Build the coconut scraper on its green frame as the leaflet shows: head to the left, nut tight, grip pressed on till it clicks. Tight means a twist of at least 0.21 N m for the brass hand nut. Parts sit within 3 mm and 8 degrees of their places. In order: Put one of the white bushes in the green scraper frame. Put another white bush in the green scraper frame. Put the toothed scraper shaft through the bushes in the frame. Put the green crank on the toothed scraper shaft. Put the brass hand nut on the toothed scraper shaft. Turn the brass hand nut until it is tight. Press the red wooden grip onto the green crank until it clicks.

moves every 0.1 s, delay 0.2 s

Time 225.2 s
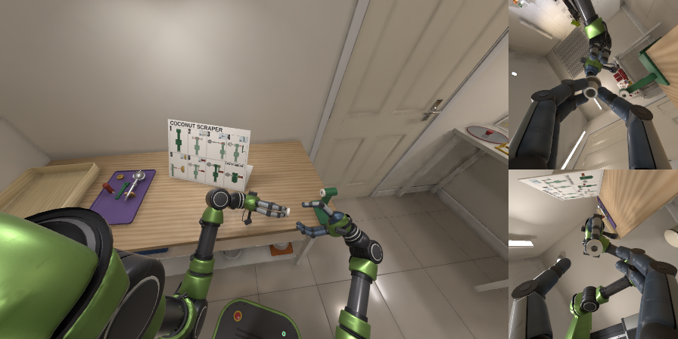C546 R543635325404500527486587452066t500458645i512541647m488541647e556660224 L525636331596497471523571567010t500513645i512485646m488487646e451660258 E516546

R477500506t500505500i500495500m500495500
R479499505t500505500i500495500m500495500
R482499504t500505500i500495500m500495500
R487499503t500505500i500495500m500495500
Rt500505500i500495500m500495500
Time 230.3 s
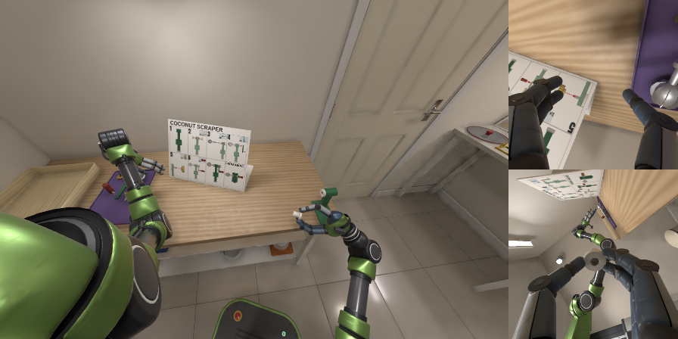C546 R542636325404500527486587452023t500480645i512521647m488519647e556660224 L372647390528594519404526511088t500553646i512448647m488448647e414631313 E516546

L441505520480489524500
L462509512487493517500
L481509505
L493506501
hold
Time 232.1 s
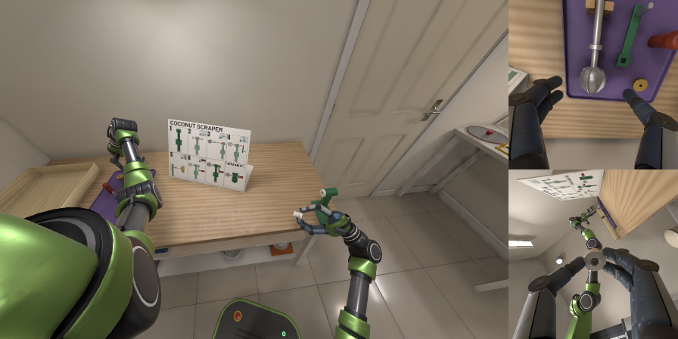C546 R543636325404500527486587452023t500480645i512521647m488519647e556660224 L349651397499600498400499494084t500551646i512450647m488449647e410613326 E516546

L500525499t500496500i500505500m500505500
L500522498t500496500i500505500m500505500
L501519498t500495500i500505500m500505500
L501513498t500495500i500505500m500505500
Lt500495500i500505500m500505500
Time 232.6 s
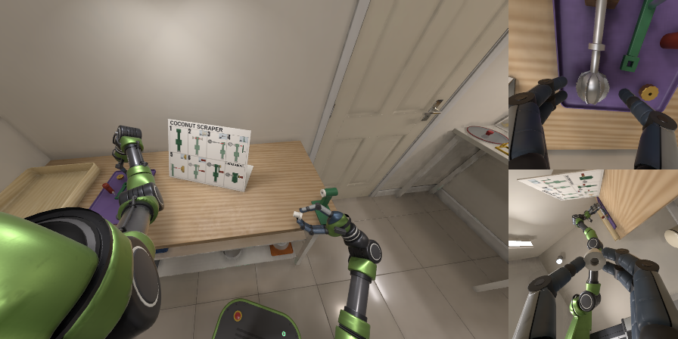C546 R543636325404500527486587452023t500480645i512521647m488519647e556660224 L349661397498600498400498493073t500546646i512456647m488455647e411616325 E516546

Lt500495500i500505500m500505500
Lt500495500i500505500m500505500
Lt500495500i500505500m500505500
Lt500495500i500505500m500505500
Lt500495500i500505500m500505500
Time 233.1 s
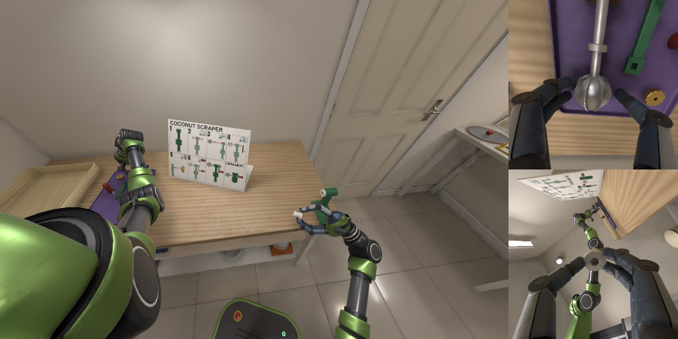C546 R543636325404500527486587452023t500480645i512521647m488519647e556660224 L349663397498600498400498493057t500538646i512464647m488463647e411616325 E516546

Lt500495500i500505500m500505500
Lt500495500i500505500m500505500
Rt500511497i500488496m500489496 Lt500495500i500505500m500505500
Lt500499500i500501500m500505500
Lt500499500m500501500
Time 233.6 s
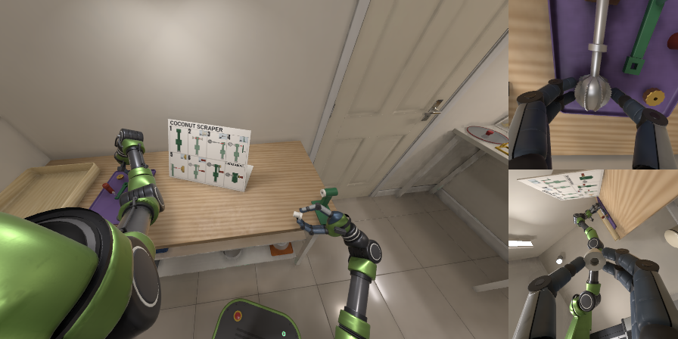C546 R543636325404500527486587452023t500480645i512520647m488519647e556660224 L349663397498600498400498493047t500532646i512468647m488469647e411616325 E516546

Lt500489497i500509498m500507498
Lt500479493i500516496m500515496
L500496499t500472490i500522494m500520494
L501492499t500474491m500520494
L501488499i500522494m500521494
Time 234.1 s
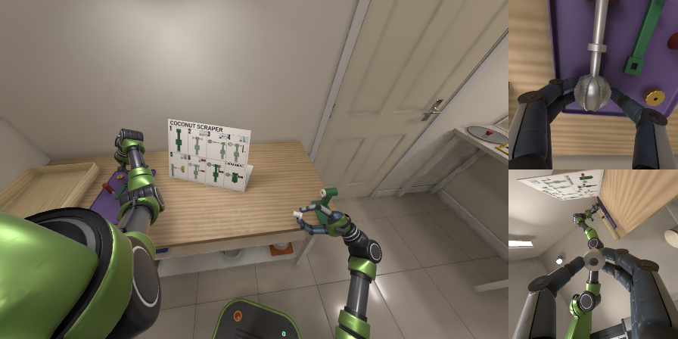C546 R543636325404500527486587452023t500480646i512520646m488519646e556660224 L349663397498600498400498493043t500530645i512469647m488470647e411616325 E516546

L501485498
L501488498
L501491498
hold
hold
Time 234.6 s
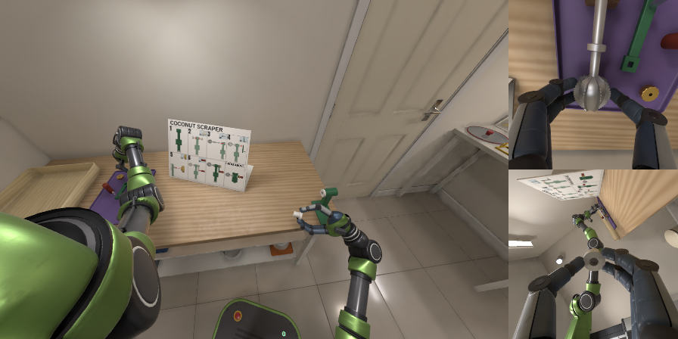C546 R543636325404500527486587452023t500480646i512520646m488519646e556660224 L349659397498600498400498493043t500530645i512469647m488470647e411616325 E516546

hold
R502494498 L501492499
R505489497499499500500 L502483499
R520486494495495501500 L508468500501500500500
R538488492491489503500 L517456500503499499500
R555495496486485503500 L536455500513495498500
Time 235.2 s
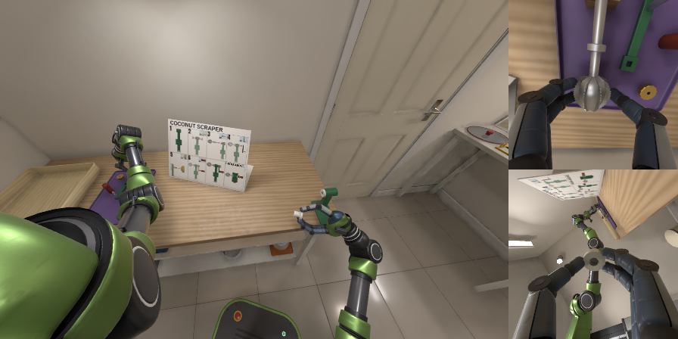C546 R544633324403500526487586451023t500480646i512520646m488519646e557660225 L350655397498600498400498493043t500530645i512469647m488470647e411615325 E516546

R565502502484484503500 L554463498523490496500
R569507512483484502500 L569474495531487493500
R569510521483485501500t500513496i500490497m500491497 L575480492533486491500
R565511530483487500500 L579485489531487489500
R562511538484489499500 L580489487529488488500
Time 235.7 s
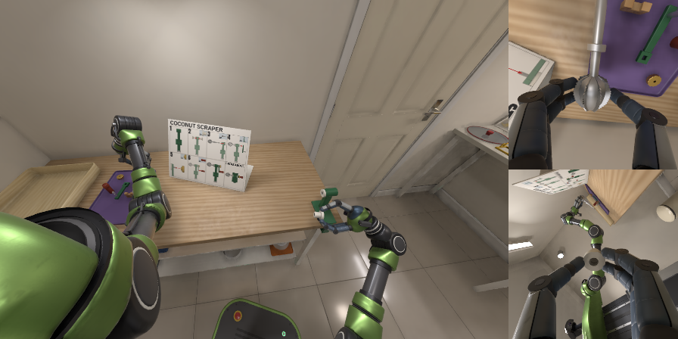C546 R568634326400499505496573432023t500480646i512520647m488519646e571657243 L370641397502596528402507482043t500530645i512469647m488470647e420629318 E516546

R557511546485490499500 L580492485527490486500
R552510551487491499500 L580493484525491486500
R540509552488493498500 L576495483523492486500
R529507552489494498500 L572496482520493486500
R514505542491496498500 L570497481519494486500
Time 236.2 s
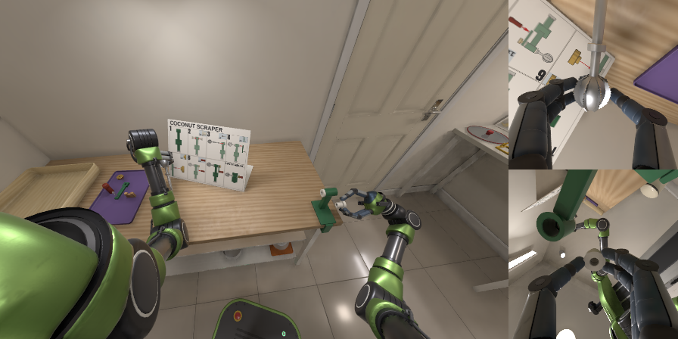C546 R589638343400499492506559419023t500480646i512520647m488519646e593641269 L398637394509580560408529475043t500530645i512469647m488470647e434646302 E516546

R501502527 L572498479519494485500
R493501512 L575499477519493484500
L576500475518493483500
L577500474517493483500
L577501473516494482500
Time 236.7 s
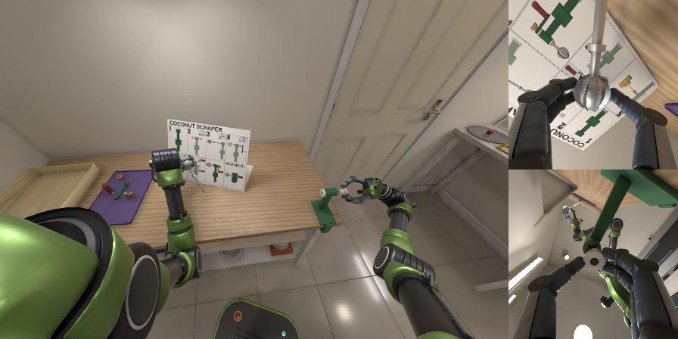C546 R593640356401499487511551415023t500480646i512520647m488519646e599629281 L428636387515558580418553477043t500530645i512469647m488470647e446656283 E516546

R499499499 L577502472516493482500
L576502471515493482500
L575503469514493482500
L574503468514493481500
L574504467513492480500
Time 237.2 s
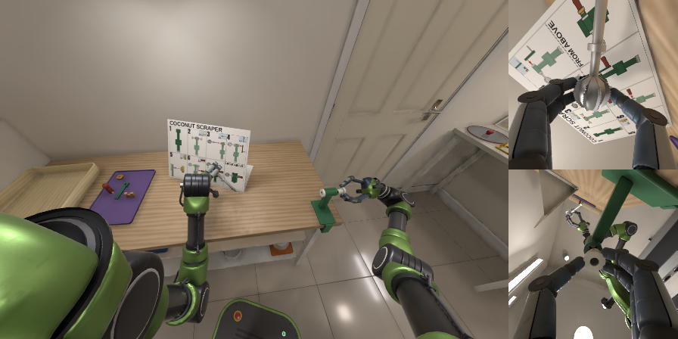C546 R593640356401500487511551414023t500480646i512520647m488519646e599630281 L462637376516532593437576484043t500530645i512469647m488470647e451660261 E516546

L574504466513491480500
L574505465512491479500
L573505465511490479500
L573506464511490478500
L573506463510488477500
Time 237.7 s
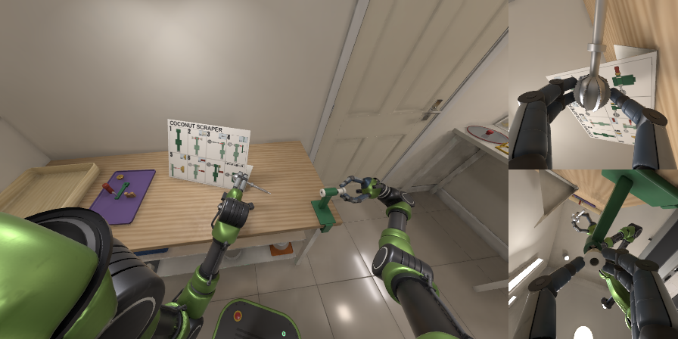C546 R593640356401500487511551414023t500480646i512520647m488519646e599629281 L489638364510513599460591492043t500530645i512469647m488470647e446660252 E516546

L573507463510487476500
L571506465509486476500
L561505471507488480500
L545502481504493487500
L527501490
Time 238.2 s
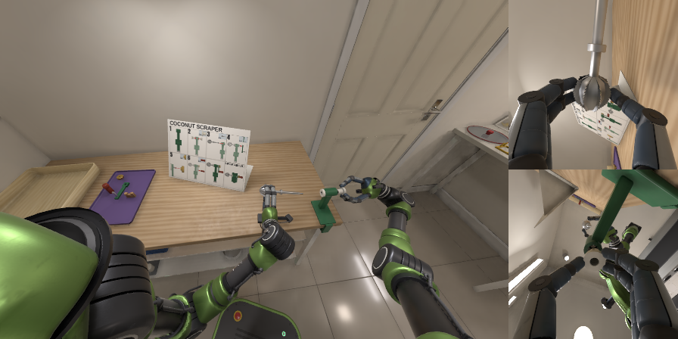C546 R593640356401500487511551414023t500480646i512520647m488519646e598629281 L518640350494498600491600501043t500530645i512469647m488470647e455660259 E516546

hold
hold
L500499500
hold
hold
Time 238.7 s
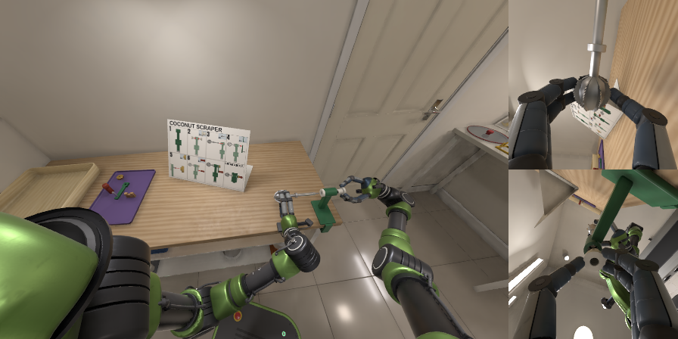C546 R592640356401500487511551414023t500480646i512520647m488519646e598630281 L527641347489497599499600503043t500530645i512469647m488470647e460659260 E516546

hold
Lt500476492i500523493m500522493
R497499499 L498499499
L497499500
R497498499
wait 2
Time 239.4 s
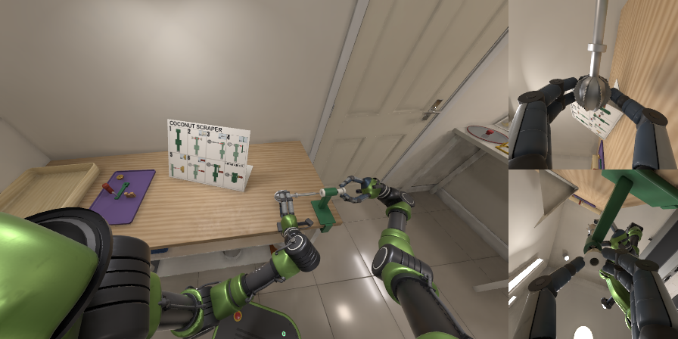C546 R592640356401500487511551415023t500480646i512520647m488519646e598630281 L527641347490497599499600503043t500530645i512470646m488471646e460659260 E516546

R498499499
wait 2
R496499499
R493499500500501499500
R490499499
R488499499
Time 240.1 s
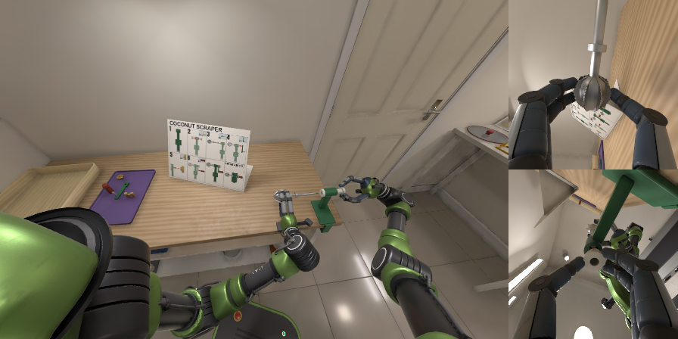C546 R591640356401500488511551414023t500480646i512520647m488519646e597631281 L527641347490497599499600503043t500530645i512470646m488471646e460659260 E516546

R486499498
R485499497
R485499497
R487499497
R490499498
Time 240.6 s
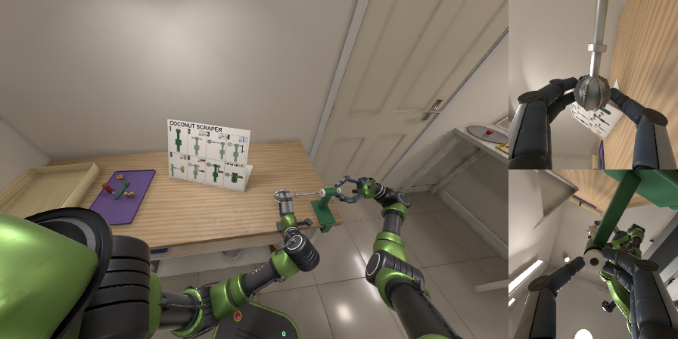C546 R587640356401501488510551414023t500480646i512520647m488519646e594635278 L527641347490497599499600503043t500530645i512470646m488471646e460659260 E516546

hold
hold
hold
hold
L503500497501499499500
L509500496501498498500
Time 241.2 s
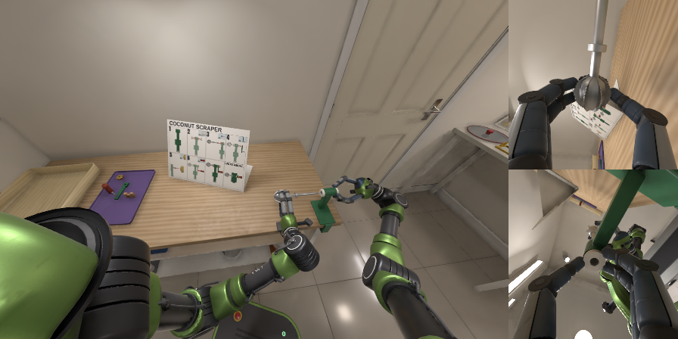C546 R585640356401501489510551414023t500480646i512520647m488519646e592636277 L527641347490497599499600503043t500530645i512470646m488471646e459659260 E516546

L515500497
L519499499
L518499501
L516498501
L513499501
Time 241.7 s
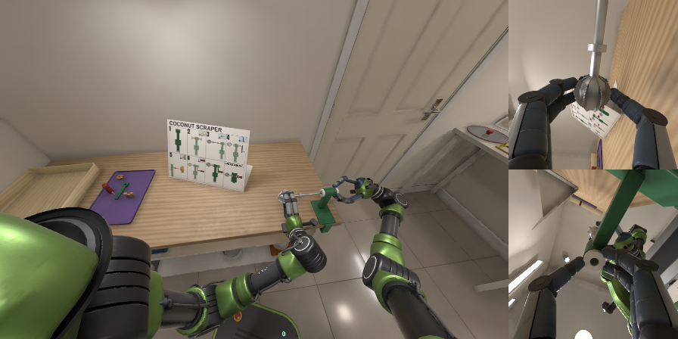C546 R585640356401501489510551414023t500480646i512520647m488519646e592636277 L533641347488496599500600504043t500530645i512470646m488471646e465658262 E516546

L512498501
L515499501
L518499502
L520499502
L519499502
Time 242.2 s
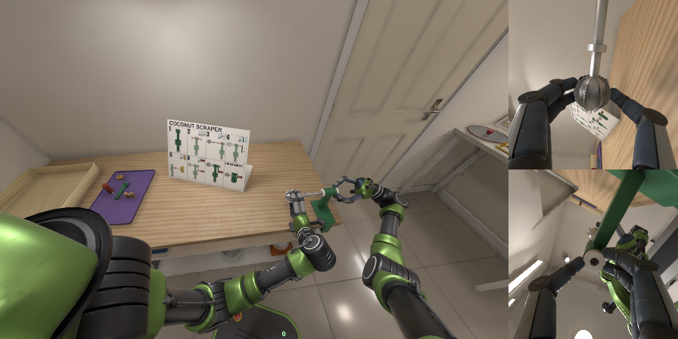C546 R585640356401501489510551414023t500480646i512520647m488519646e592636277 L539641348488496599500600504043t500530645i512470646m488471646e470657264 E516546

L517499502
L516499502
L516498502
L517499501
Rt500513495m500492498 L516498501
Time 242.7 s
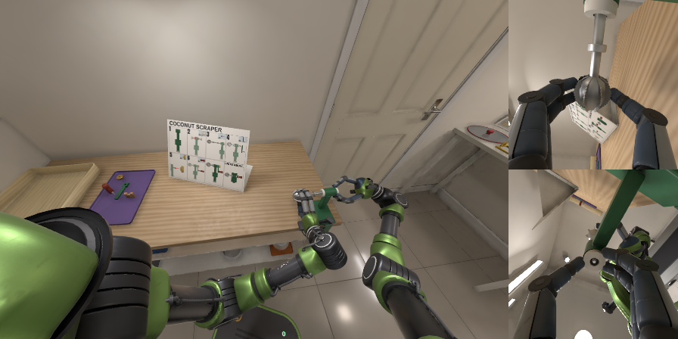C546 R585640356401501489510551414023t500480646i512520647m488519646e592636277 L547641349488496599500600504043t500530645i512470646m488471646e477655266 E516546

L514499501
hold
L504499500
hold
hold
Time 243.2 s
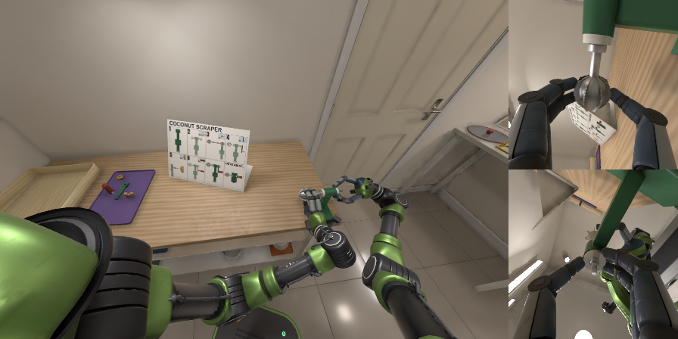C546 R585640356401501488510551414022t500480645i512520647m488519646e592636277 L552641350487496599500600504043t500530645i512470646m488471646e482653267 E516546

hold
Rt500509497i500493498m500495499
Rt500494504i500506503m500509504
Rt500469506i500527506m500525505
Rt500458504i500546502m500541503
Rt500459498m500545497
Rt500473495i500526495
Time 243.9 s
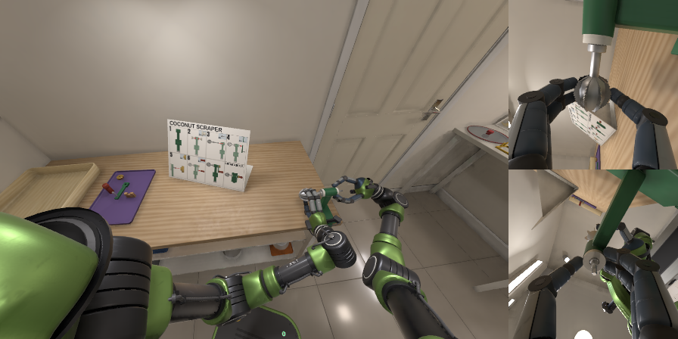C546 R584640356401501488511551414054t500463651i512535652m488534651e592636277 L553641350488496599501600504043t500530645i512470646m488471646e482653267 E516546

Rt500483495i500515495m500518495
Ri500509497m500507498
hold
Rt500508500i500492500m500492500 Lt500488497i500512497m500511497
Rt500512500i500488500m500488500 L501499499500500501500t500499500i500501500m500501500
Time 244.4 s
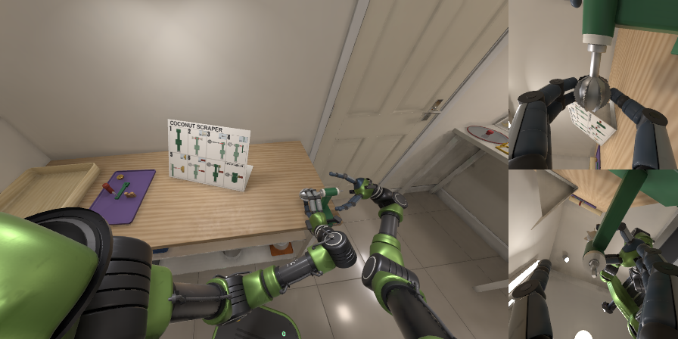C546 R584640356401501488510551414126t500426646i512573647m488574647e592636277 L553641350488496599500600504043t500530645i512470646m488471646e483653267 E516546

Rt500511500i500489500m500489500 Lt500501500i500499500m500498500
Rt500510499i500490499m500490499 Lt500502500i500497500m500497500
R503499500498500500500t500511499i500489499m500489499 L500499496500500499500t500503500i500496500m500496500
R508499500493500499500t500511500i500489500m500489500 L499499491t500507500i500492500m500492500
R521497502487500498500t500512500i500488499m500488500 L499499479t500512500i500490500m500490500
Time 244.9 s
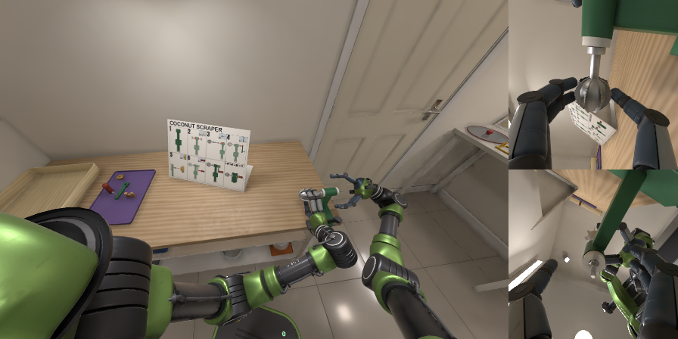C546 R584640356401500488510551414100t500441646i512557647m488558647e592636277 L553641350488496599499600504049t500534645i512468647m488468646e483653267 E516546

R536496503480501495500t500512495i500488494m500487495 L499500464t500510500
R540487503486503489500t500512492i500488491m500488492 L488497460t500505500i500495500m500495500
R532475500501506480500t500513485i500487486m500487485 L466493470
R517463496517507471500t500512488i500488489m500489488 L444488486
R505456494526508466500t500511492i500489493m500490492 L431485498
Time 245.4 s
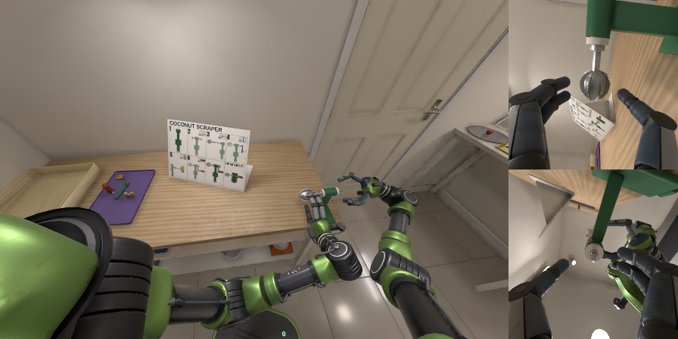C546 R595639357401505489512534407062t500460640i512538640m488538641e599630279 L552641339488497599501600504070t500545645i512458647m488458646e478655263 E516546

R497456492530508464500t500502500i500500499m500499500 L433484497
R495460492531508464500t500504498i500497499m500497499 L446485487
R496469493528507468500t500504499i500496499m500496499 L466488479
R497479495523505474500t500504498i500497499m500497498 L487493478
R498489496516504482500t500506498i500496499m500496499 L499497484
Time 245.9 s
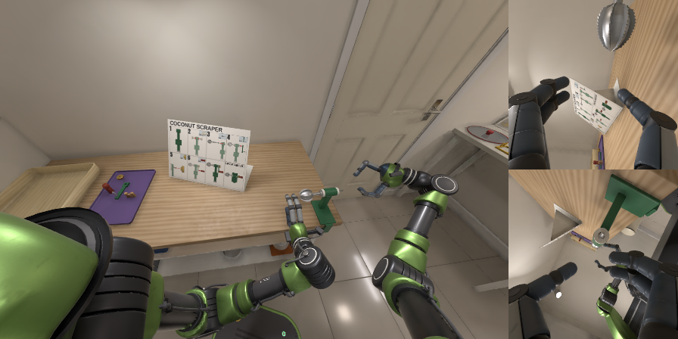C546 R599624356414550511524557422040t500471630i512528631m488528631e597636273 L529635335488497599501600503070t500545645i512458647m488458646e461659259 E516546

Rt500501500i500499500m500499500
Rt500503499i500497500m500497500
Rt500500501i500499501 L499499499500500500500
Rt500502500i500498500 L499499499
Rt500500501i500500501
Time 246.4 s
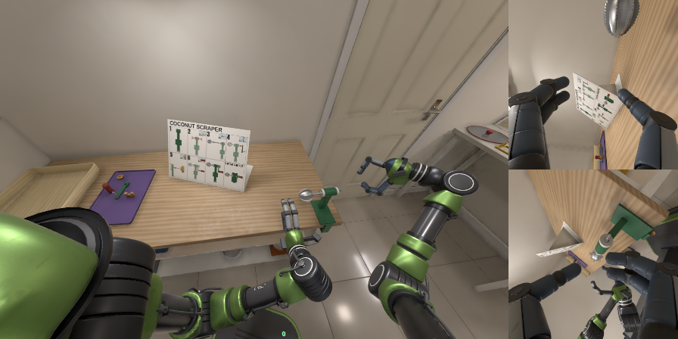C546 R598620355427563525533565431030t500476629i512523631m488523630e595638272 L528634331488496599501600504070t500545645i512458647m488458646e460659258 E516546

hold
Rm500500501 B498503507
Rt500499500i500500499 B496507518
Ri500500499 B493513532
B489518545
B486522556
